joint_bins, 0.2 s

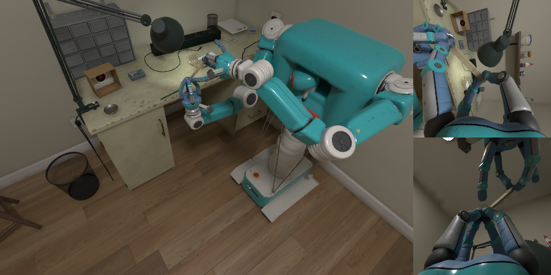R joints 45 -11 25 62 158 -79 -105, 560 -207 1064, 9 3 100, -31 -95 6, 0, tips 0 -7 124, 7 0 124, 0 7 125, -7 0 124. L joints 83 16 -44 85 -104 39 34, 487 -198 1123, 19 -96 -21, 59 -5 80, 4, tips 0 8 123, 75 0 122, 0 -9 122, -76 0 122. Torso joints 355. Camera 881 372 1540, -37 -52 -77, -82 57 1

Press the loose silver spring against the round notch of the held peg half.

128 128 128 128 128 128 128 0 128 128 128 128 128 128 128 128 128 128 128 128 137 129 121 131 111 136 140 0 128 128 128 128 128 128 128 128 128 128 128 128 128
